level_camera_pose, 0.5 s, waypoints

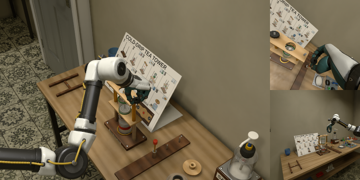R 7 844 879, -1 100 -3, 82 2 58, 22, tips 15 30 124, 24 66 125, 6 67 125, -10 42 56, -22 42 51. Base. Camera 1148, 0 67 74, 100 0 0
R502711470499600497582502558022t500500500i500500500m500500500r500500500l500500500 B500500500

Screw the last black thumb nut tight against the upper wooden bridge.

R500705481500600500565500576007t501517495i499491497m500491497r499500501l501499501
